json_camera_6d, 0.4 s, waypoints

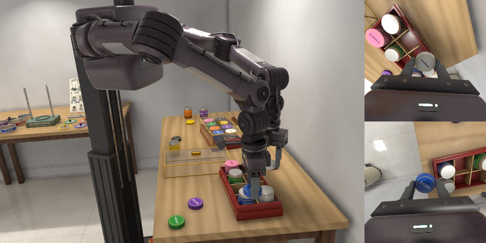R 204 194 838, 7 94 34, 5 -34 94, 53. L 290 137 978, 8 94 34, 82 13 -55, 53. Base. Camera 613, -7 -94 -33
{"right": {"position": [0.204, 0.194, 0.838], "rotation": [-0.996, 0.052, 0.068, 0.046, -0.343, 0.938], "gripper": 0.053}, "left": {"position": [0.290, 0.137, 0.978], "rotation": [0.565, -0.319, 0.760, 0.821, 0.133, -0.555], "gripper": 0.053}, "base": [0.000, 0.000, 0.000]}

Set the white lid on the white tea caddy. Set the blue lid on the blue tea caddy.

{"right": {"position": [0.204, 0.192, 0.840], "rotation": [-0.996, 0.052, 0.068, 0.046, -0.340, 0.939], "gripper": 0.043}, "left": {"position": [0.290, 0.136, 0.980], "rotation": [0.565, -0.316, 0.762, 0.821, 0.131, -0.555], "gripper": 0.043}, "base": [-0.001, -0.034, -0.104]}
